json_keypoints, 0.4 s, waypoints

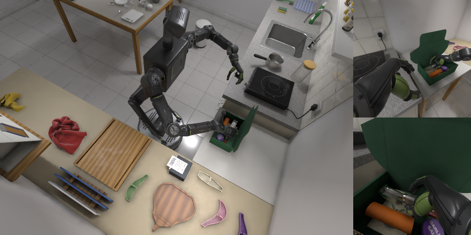R 617 -35 55, 13 50 -86, 99 2 16, 38, tips 15 18 124, 24 72 125, 6 70 126, -10 41 60, -21 39 55. L 456 236 252, 3 -58 -81, -97 16 -15, 59, tips 15 -10 125, 24 -84 126, 7 -84 125, -10 -40 66, -22 -39 59. Base. Camera 453 -809 1240, -17 48 -86, 87 48 9
{"right": {"points": [601.6, -94.9, 157.8, 588.8, -35.6, 50.3, 645.8, -34.4, 59.7], "thumb": [15.2, 18.2, 124.1], "index": [24.2, 71.9, 124.8], "middle": [6.2, 70.0, 125.8], "ring": [-9.6, 41.2, 60.2], "little": [-21.0, 39.3, 55.1]}, "left": {"points": [451.9, 306.0, 349.7, 416.9, 242.3, 246.3, 494.1, 229.4, 258.5], "thumb": [15.2, -9.8, 124.7], "index": [23.8, -84.0, 125.6], "middle": [6.6, -83.9, 125.2], "ring": [-9.8, -40.0, 65.7], "little": [-21.6, -39.3, 59.3]}, "base": [0.0, 0.0, 0.000]}

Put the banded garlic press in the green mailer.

{"right": {"points": [601.3, -95.7, 185.4, 590.8, -35.8, 78.7, 641.7, -34.9, 86.7], "thumb": [14.7, 22.9, 124.2], "index": [23.6, 69.8, 124.9], "middle": [6.2, 70.6, 125.7], "ring": [-9.6, 39.3, 63.8], "little": [-21.0, 39.1, 62.8]}, "left": {"points": [461.2, 278.9, 331.0, 428.2, 215.3, 227.4, 503.0, 203.6, 239.1], "thumb": [15.2, -12.6, 124.6], "index": [23.7, -83.0, 125.6], "middle": [6.6, -83.0, 125.2], "ring": [-9.8, -39.9, 65.9], "little": [-21.1, -39.4, 58.5]}, "base": [0.3, -0.1, 0.000]}
